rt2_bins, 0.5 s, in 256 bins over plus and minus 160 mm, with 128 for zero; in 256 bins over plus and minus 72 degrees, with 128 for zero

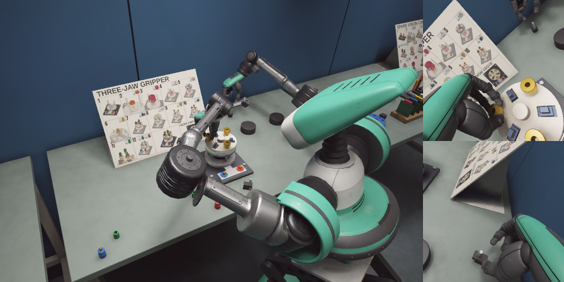R 666 -336 78, -16 13 -98, 64 77 0, 17, tips 15 24 125, 15 69 125, 6 44 74, -10 40 66, -22 39 59. L 528 -17 136, 0 1 -100, -90 44 0, 12, tips 17 -32 123, 27 -57 124, 0 -60 124, -10 -43 56, -22 -42 51. Base. Camera -61 700 840, 49 -61 -62, -77 -64 2

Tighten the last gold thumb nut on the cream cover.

0 128 128 128 128 128 128 209 128 128 128 128 128 128 128 128 128 128 128 128 128 128 128 128 128 128 128 128 70 255 128 128 128 128 129 128 128 127 129 128 128 128 128 128 128 128 128 128
